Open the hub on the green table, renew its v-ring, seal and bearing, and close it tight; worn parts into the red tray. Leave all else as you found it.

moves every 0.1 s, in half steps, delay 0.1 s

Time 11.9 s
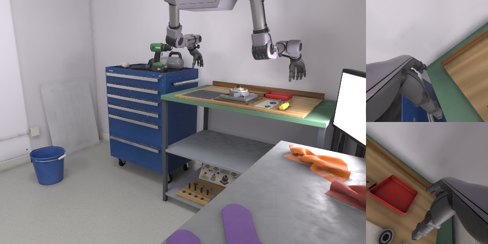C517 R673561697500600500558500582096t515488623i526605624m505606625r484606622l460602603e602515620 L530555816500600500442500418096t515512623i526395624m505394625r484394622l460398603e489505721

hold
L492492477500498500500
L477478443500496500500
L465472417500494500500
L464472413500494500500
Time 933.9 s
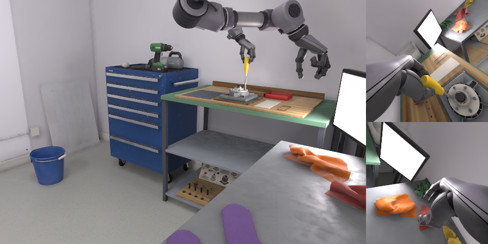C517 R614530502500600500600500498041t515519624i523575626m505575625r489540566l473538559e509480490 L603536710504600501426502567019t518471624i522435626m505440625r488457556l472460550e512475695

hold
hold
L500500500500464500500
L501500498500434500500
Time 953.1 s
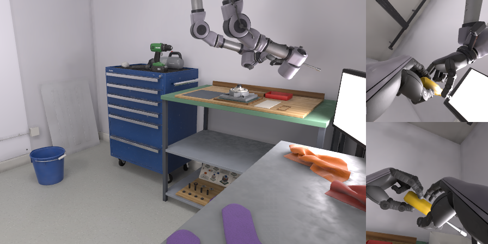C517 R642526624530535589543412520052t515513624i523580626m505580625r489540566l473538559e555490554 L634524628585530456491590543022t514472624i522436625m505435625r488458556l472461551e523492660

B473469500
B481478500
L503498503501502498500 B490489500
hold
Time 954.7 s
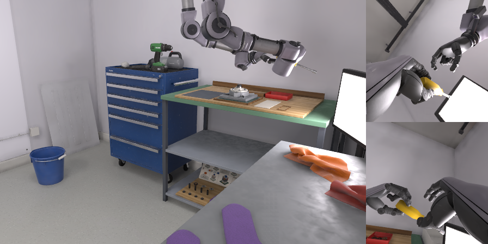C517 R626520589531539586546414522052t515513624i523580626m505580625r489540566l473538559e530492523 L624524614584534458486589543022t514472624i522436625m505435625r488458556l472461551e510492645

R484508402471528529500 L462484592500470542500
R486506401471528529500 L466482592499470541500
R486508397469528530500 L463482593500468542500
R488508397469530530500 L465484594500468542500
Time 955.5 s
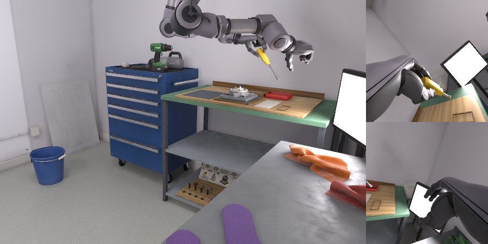C517 R619525544530583547586455525053t515513624i524580626m505580625r489540566l473538559e505486504 L607520654558580487423559523022t516472624i522436625m505435625r488458556l472460551e483490649

R490514398466528531500 L468486598502468543500
R490514398469528530500 L470488594502470543500
R490514398467530529500 L468488598501470545500
R490514398466528531500 L470490598501468547500
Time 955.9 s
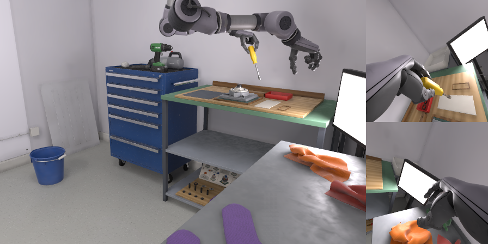C517 R616528522517596522597479515053t515513624i524580626m505580625r489540566l473538559e505482495 L599518675532595496405532505022t516472624i522436625m505435625r488458556l472460551e482487662

R490514403469526530500 L470500594501470545500
R494510436478518519500 L480532568503478532500
R498506475 L485562542502488519500
L492558518t504462483m500518492
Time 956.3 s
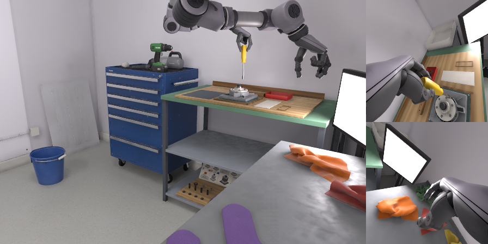C517 R614530504501600501600499500053t515513624i523580626m505580625r489540566l473538559e508479489 L592520693504600500401504486022t516472624i522436625m505435625r488458556l472460551e487483678

L497536507
L499514502
hold
L500500500
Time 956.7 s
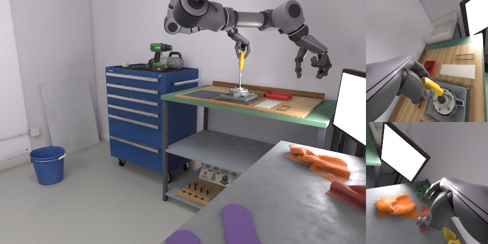C517 R614530503500600500600500499053t515513624i524580626m505580625r489540566l473538559e509480489 L591528695501600500401501484022t515472624i522437625m505435625r488458556l472460551e487484675

hold
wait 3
R501500503 L501500503
hold
L501498503
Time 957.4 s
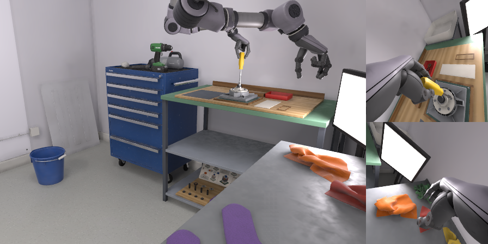C517 R614531503500600500600500499053t515513624i524580626m505580625r489540566l473538559e509480490 L591528696501600501401501484022t515472624i522437625m505435625r488458556l472460551e487484675

hold
hold
L498504499503452499500
L496508498505402498500
L499512493503382497500
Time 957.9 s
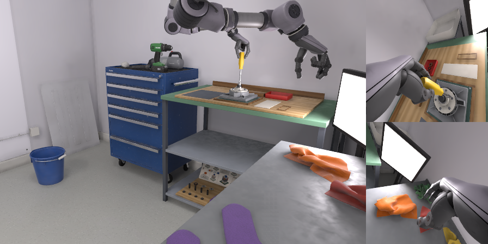C517 R614531504500600500600500499053t515513624i524580626m505580625r489540566l473538559e509480490 L591528697501600502404501472022t515472624i522437625m505435625r488458556l472460551e488486671

L504510502503382499500
L506508507502380501500
L505510503502380501500
L504512502501382503500
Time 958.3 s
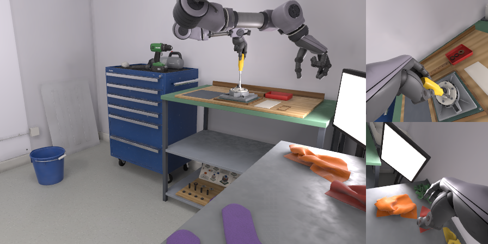C517 R614531503500600500600500499053t515513624i524580626m505580625r489540566l473538559e509480490 L591531697500600502460502408022t515472624i522437625m505435625r488458556l472460551e504492648

L502514501501388503500
L502506501504426502500
hold
hold
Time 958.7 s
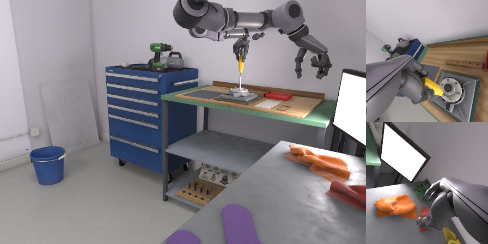C517 R614530503501600500600499499053t515513624i524580626m505580625r489540566l473538559e509480490 L592533697498600502531502405022t515472624i522437625m505435625r488458556l472460551e523490645

L498500499499500502500
L500500500
hold
hold
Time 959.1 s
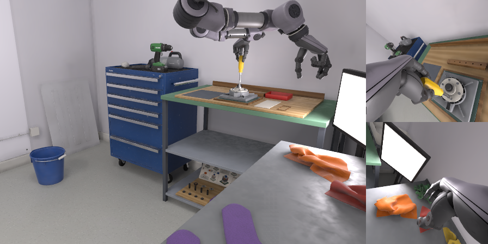C517 R614531503500600500600500499053t515513624i524580626m505580625r489540566l473538559e509480490 L591533697497600502533503406022t515472624i522437625m505435625r488458556l472460551e524490645

hold
L501502498
L500506496499500502500
L500508496
L501508498
hold
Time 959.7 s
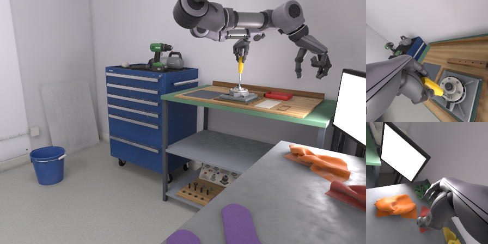C517 R614531503500600500600500499053t515513624i524580626m505580625r489540566l473538559e509480490 L591534696496600502533503406022t515472624i522437625m505435625r488458556l472460551e524490645

hold
hold
L498496499
L498492499
L501494503
